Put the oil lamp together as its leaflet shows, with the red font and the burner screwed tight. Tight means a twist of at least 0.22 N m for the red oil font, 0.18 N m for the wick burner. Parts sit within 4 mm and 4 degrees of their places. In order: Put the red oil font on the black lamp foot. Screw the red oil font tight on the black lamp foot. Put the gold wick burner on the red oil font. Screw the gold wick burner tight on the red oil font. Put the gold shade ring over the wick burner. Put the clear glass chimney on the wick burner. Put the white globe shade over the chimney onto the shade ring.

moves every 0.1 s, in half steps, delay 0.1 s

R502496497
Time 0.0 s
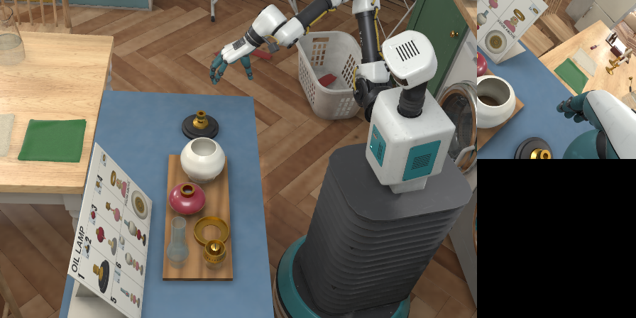C547 R521764580500600500403500475096t515488623i521606624m504606625r487607622l472604602e615697623

R501496498
R502496501
R502496504500498500500
R503496507499496502500
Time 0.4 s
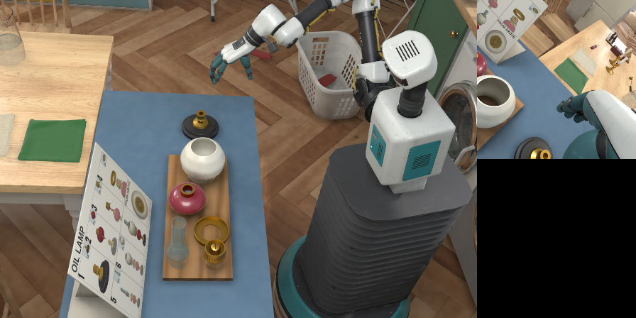C547 R520764581500600500403500475096t515488623i521606624m504606625r487607622l472604602e615697623

R500498510499494502500
R501500513499492502500
R500500514501492503500
R500500517499490504500
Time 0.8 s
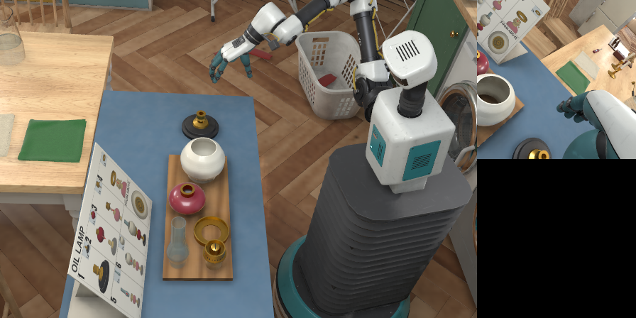C547 R520765584499600499405499469096t515488623i521606624m504606625r487607622l472604602e615704630

R499502519498488503500
R498506521498486503500
R497510519499486504500
R496512517499486504500
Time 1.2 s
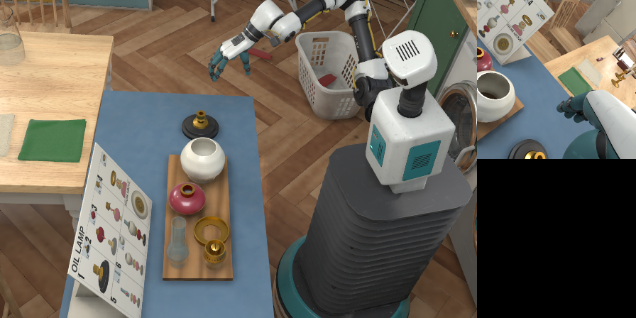C547 R519766588497600497408496462096t515488623i521606624m504606625r487607622l472604602e614714638

R494514513498484506500
R494516508498482506500
R494520506498482506500
R492522502498482506500
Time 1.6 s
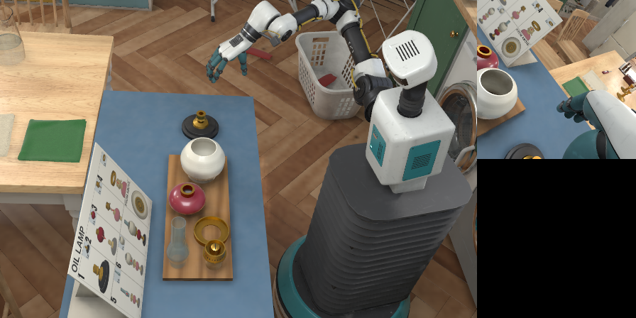C547 R518771591493600495414491450096t515488623i521606624m504606625r487607622l472604602e609738648

R491522496497482505500
R491522492499482504500e476584500
R492522487498482506500e467588495
R490522483498482506500e466592489
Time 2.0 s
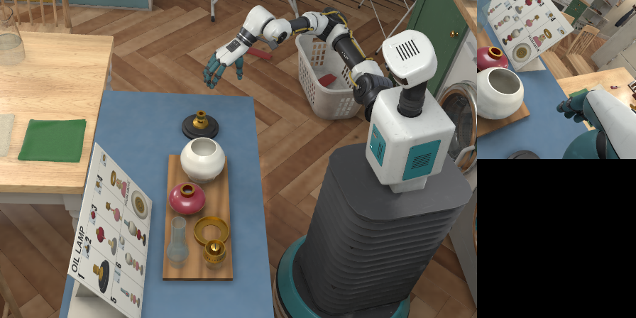C547 R515776590489599492422487439096t515488623i521606624m504606625r487607622l472604602e604757649

R489522481498482506500
R490512479498482506500
R494520477499484504500
R492514476499486504500
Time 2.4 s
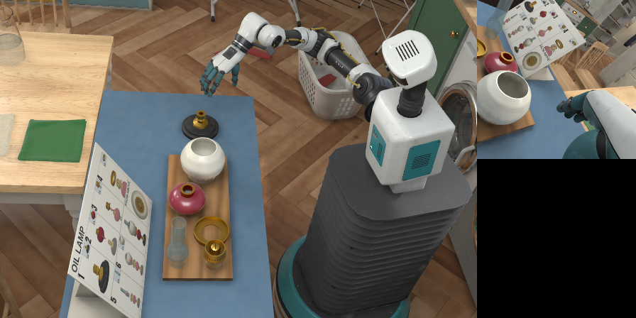C547 R513781586487599489430483431096t515488623i521606624m504606625r487607622l472604602e598770646

R494510477499486504500
R497508479499488504500
R497506483499492504500
R499502487501494503500
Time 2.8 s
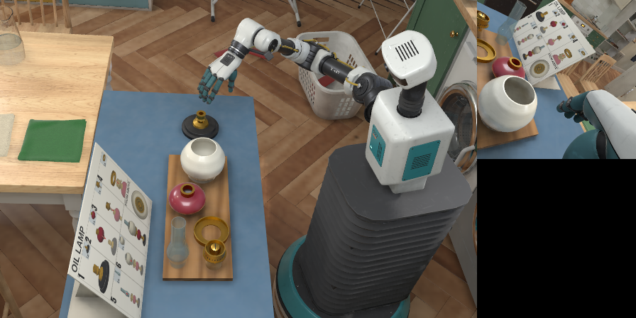C547 R511784581485598488437481425096t515488623i521606624m504606625r487607622l472604602e592782640

R500500490
R502498494500498500500
hold
hold
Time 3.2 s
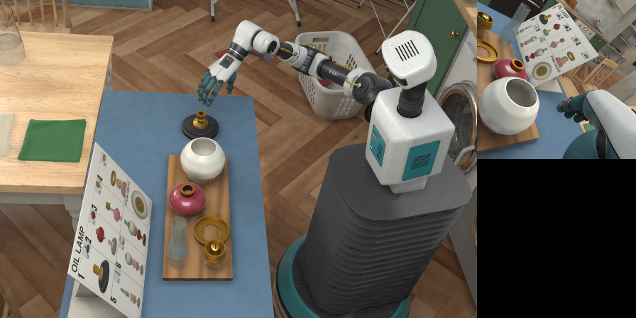C547 R511784580485598487439480423096t515488623i521606624m504606625r487607622l472604602e591784639

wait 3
R502494497
R503492495
hold
hold
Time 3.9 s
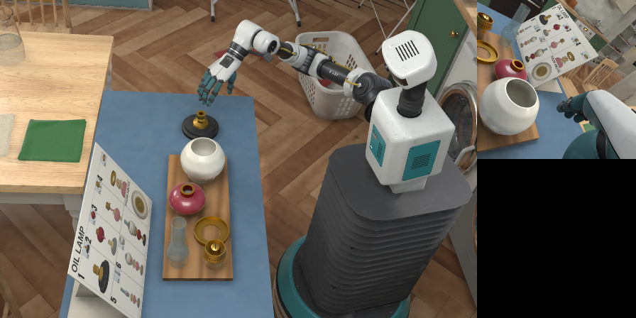C547 R511784580485598487439481423096t515488623i521606624m504606625r487607622l472604602e591784638

hold
R498498482t500510501i500490501m500489500r500489500l500492504
R491498463t500511501i500488501m500488500r500488500l500491505
R485500439t500514501i500487500m500488500r500489500
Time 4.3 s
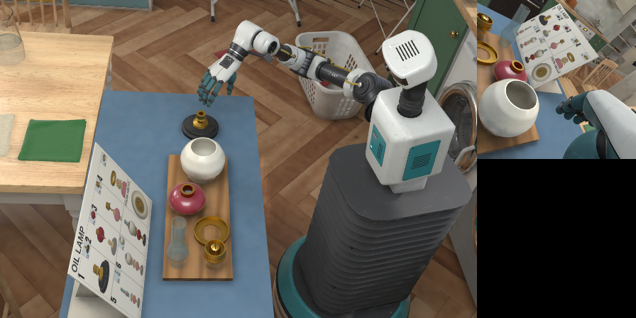C547 R511784578485598487439480423091t515494624i521599626m504600625r488600622l472600605e589786637

R481502424t500512500i500489500m500488500r500488500l501493503
R479504413t500503500i500499500m500499500r500493500l501494502
R478504408t500501500i500498500m500499500r500498500l500494502
R475504401t500505500i500495500m500495500r500496500l500494501
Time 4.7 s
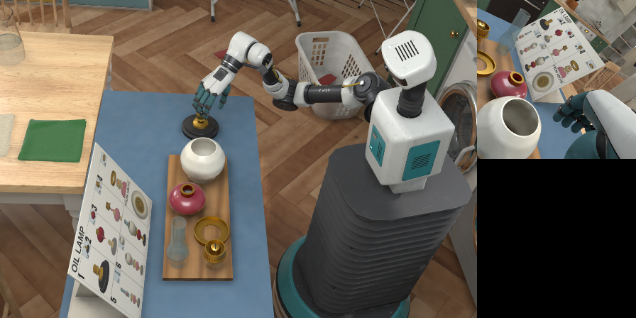C547 R505785560485598487439480423071t515504624i521590625m504591625r488588622l473590609e571806603

R474506396504502498500t500504500i500495500m500495500
R472510392506504494500t500504500i500496500m500495500
R473514387507506493500t500508500i500495500
R471518382508508491500t501523497i500488499m500494499
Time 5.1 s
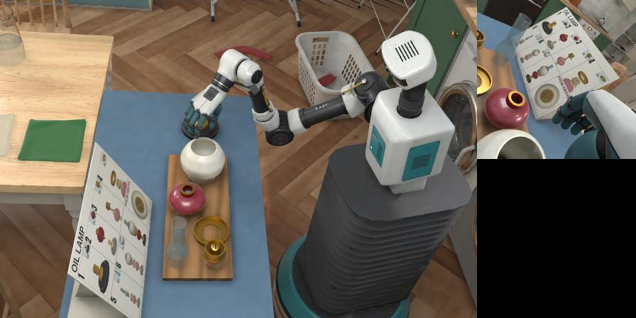C547 R500788541488599489437484424061t515509625i521584625m504585625r488584622l473586609e564808574

R469522378510510490500t500506500i500496500m500497500
R468530384512510489500t500493500i500504500m500501500
R471538396512508489500m500502500
R477544419508508491500
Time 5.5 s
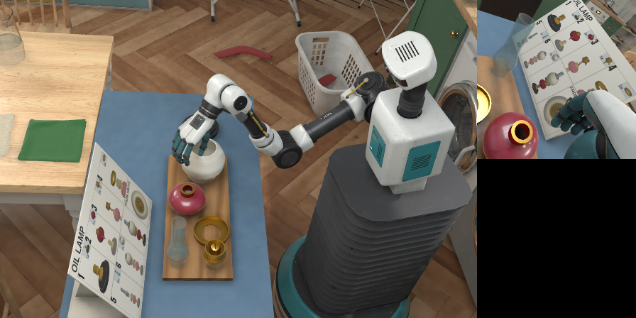C547 R493793517496600496431495427052t515515624i521580625m504583625r488584622l473586609e566802543

R485544451505506496500
R491534477503504499500
hold
hold
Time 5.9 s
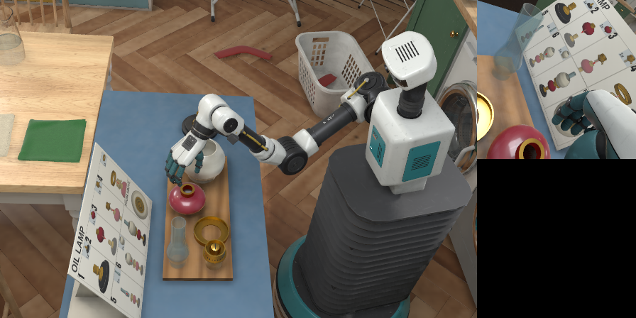C547 R491801508500600500429500430058t515510624i521583625m504583625r488584622l473586609e568800534

hold
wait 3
R502498501
hold
hold
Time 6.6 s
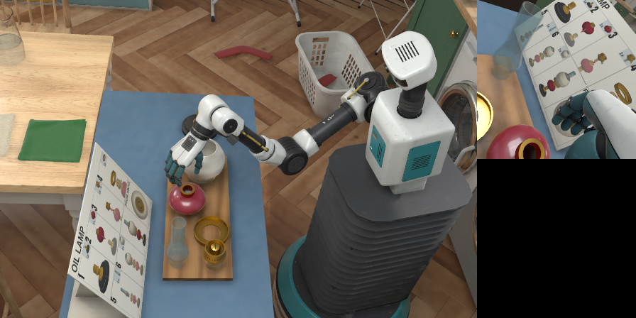C547 R490802508500600500429500430058t515510624i521583625m504583625r488584622l473586609e569800534

R503500499
R503516499
R503536499
R503544499
R504542501
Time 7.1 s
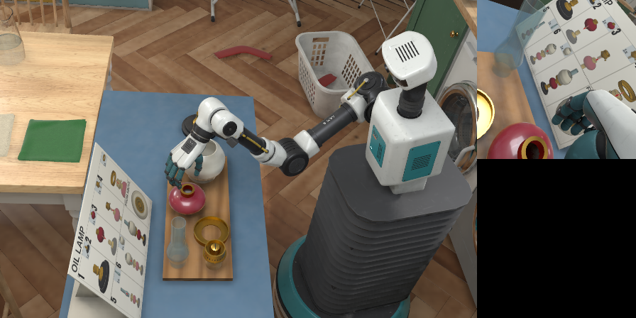C547 R490807508500600500429500430058t515510624i521583625m504583625r488584622l473586609e571804535

R504534501
R503526499
R503522499
R503522499
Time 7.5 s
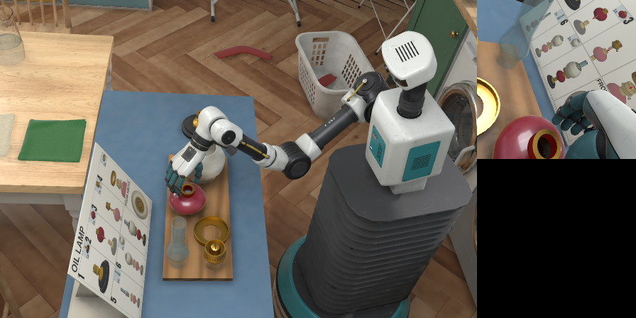C547 R491814508500600500429500430058t515510624i521583625m504583625r488584622l473586609e573807535

R501512498
R502502497501500498500
hold
Rt500507500i500494500m500494500r500494500l500494500
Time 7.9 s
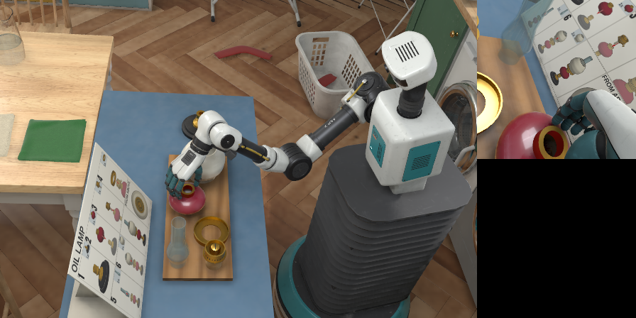C547 R490817508500600500429500430058t515510624i521583625m504583625r488584622l473586609e574808535

Rt500513500i500488500m500488500r500488500l500488500
Rt500513500i500488500m500488500r500488500l500489500
Rt500504500i500498500m500499500r500494500l500495500
Rt501515496i500493498m500499499r500497500l500498500
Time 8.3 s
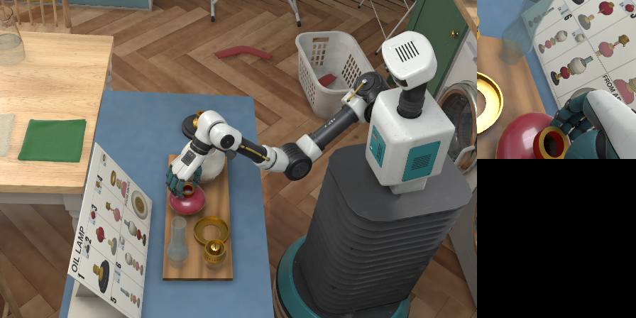C547 R491817508500600500429500430038t515520625i521574626m504572625r488572622l472574609e574808535

Rt503530491i499485496m500496498r500499500
R503496499t504537486i499479494m500491497
R503484499t504534487i499477494
R503472499t504535486i499474493m501488497r500497500l500497500
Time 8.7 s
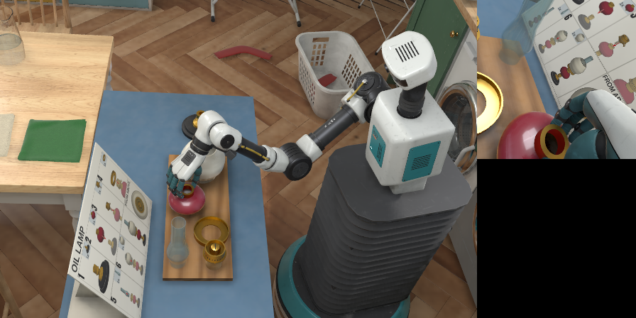C547 R491817508500600500429500430035t515524623i521575625m504574624r488571622l472573609e574808535

R501462498
R499458497t504534487
R488448485t503532488i500475493m500489497
R476438474t503529490i500477495m500490498
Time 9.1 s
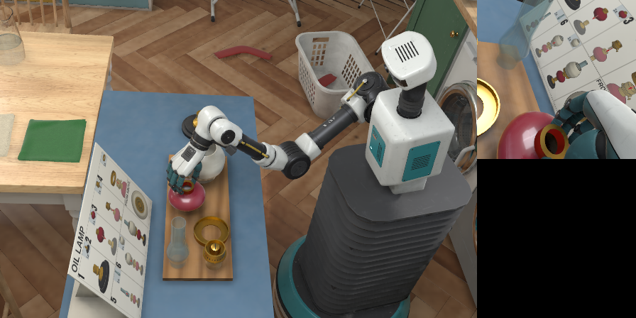C547 R490810508501600500429500430035t515524624i521575625m504573625r488568622l472570609e570803534

R456424475t503527492i500480496m500491498
R443416488t503525493i499481496m501492498
R433414510t502522494i499484497m501493498
R435420528t502519495i499486497m500494498
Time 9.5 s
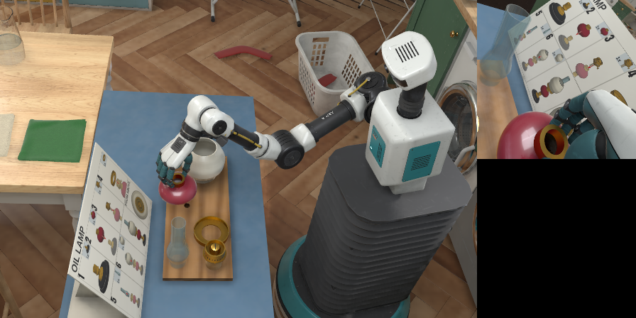C547 R482798504501600500429501430035t515524624i522575626m504573625r488568622l472570609e563790534

R447434549t502517495i499487497
R465450559t502516496i499486497m500495498
R487470554t502518495i499485496
R505482542t503524493i499482496m501494498
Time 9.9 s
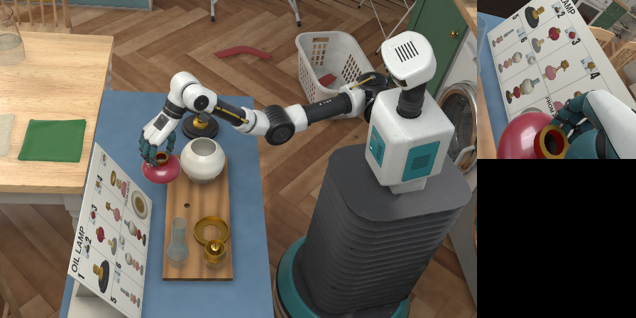C547 R470784515501600500429501430036t515523624i521575626m504573625r488568622l472570609e554773543

R509490523t503526492i499482496m501493498
Rt503528491i499481495m500492498
R504494498t503530491i499479495m500491498r500498500l500498500
Rt503529491
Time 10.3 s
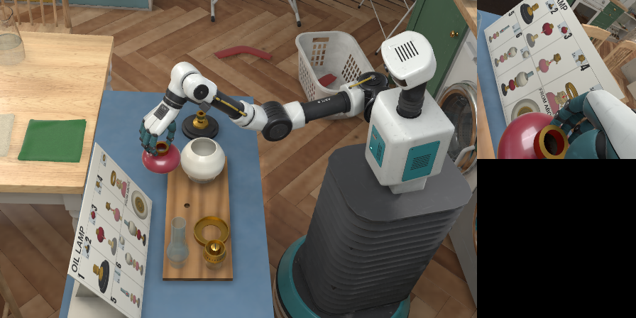C547 R470783519500600500429500430035t515523624i521574626m504573625r488568622l472570609e554774545

hold
Rt503526492i499482496
Rt503523493i499483496m501492497
R506494499t502521494i499484497m501493498
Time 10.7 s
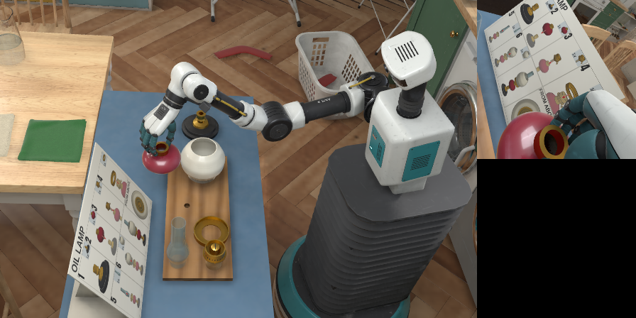C547 R470783519500600500429500430035t515523624i521575626m504572625r488566622l472569609e554774545

Rt502520495
Rm500494498
Rt502519495
Rt502519495
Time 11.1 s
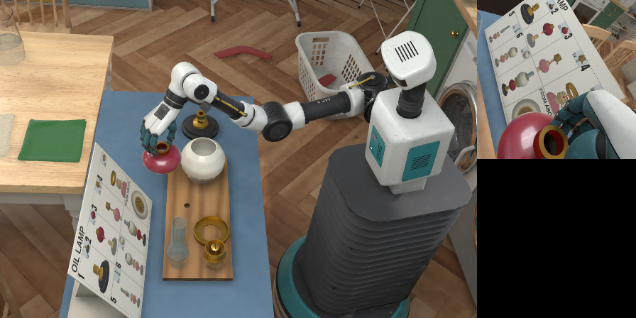C547 R471783519500600500429500430036t515523624i521574626m504572625r488566622l472569609e554775545

Rt502518496i500486497
R504490498i500485497
R506478499499500502500t501520495e502480501
R506464499e505462503
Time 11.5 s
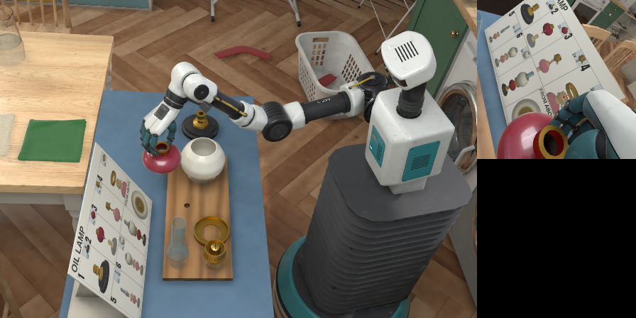C547 R471783519500600500429500430036t516522624i521574626m504572625r488566622l472569609e554774545

R506450499e508442506
R506448499e508432506
R504438501e508424506
R503444499e508430506
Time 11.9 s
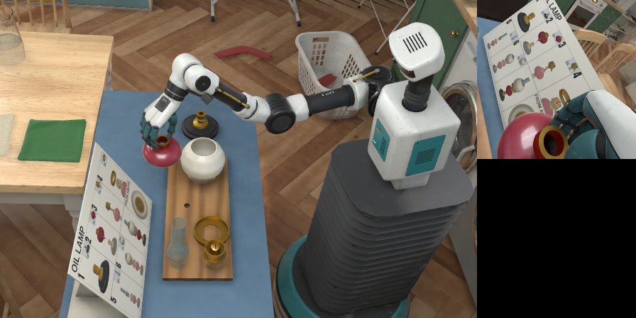C547 R471773519500600499429500430036t515522624i522574626m504572625r488566622l472569609e556761546

R503456499e508440503
R503464499502500501500t503519495e508448503
R503464499e509448504
R504456498e509440504
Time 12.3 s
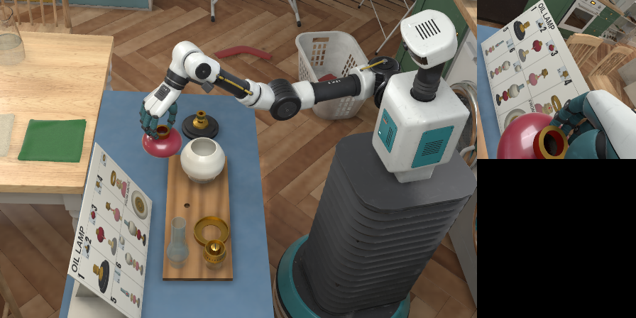C547 R471764519500600500429500430036t515522624i522574626m504572625r488566622l472569609e557749546

R504454498e507436504
R504456498t502521495e507440504
R504464498e507446504
R504460498i499484496e507442504
